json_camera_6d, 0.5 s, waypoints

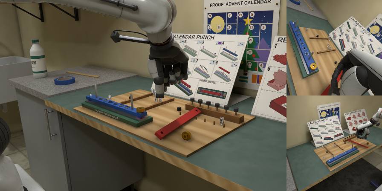R 60 5 880, 7 95 30, 25 -31 92, 0, tips 24 56 155, 27 75 157, 9 62 100, -14 57 89, -30 56 81. Base. Camera 1229, -5 -96 -28
{"arm": {"position": [0.060, 0.005, 0.880], "rotation": [-0.965, -0.016, 0.261, 0.253, -0.311, 0.916], "gripper": 0.000, "thumb": [0.024, 0.056, 0.155], "index": [0.027, 0.075, 0.157], "middle": [0.009, 0.062, 0.100], "ring": [-0.014, 0.057, 0.089], "little": [-0.030, 0.056, 0.081]}, "base": [0.000, 0.000, 0.000]}

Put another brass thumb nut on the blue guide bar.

{"arm": {"position": [0.121, 0.099, 0.806], "rotation": [-0.749, -0.150, 0.645, 0.658, -0.281, 0.699], "gripper": 0.021, "thumb": [0.024, 0.037, 0.155], "index": [0.024, 0.096, 0.156], "middle": [0.009, 0.062, 0.105], "ring": [-0.014, 0.057, 0.093], "little": [-0.030, 0.056, 0.084]}, "base": [0.000, 0.000, 0.000]}
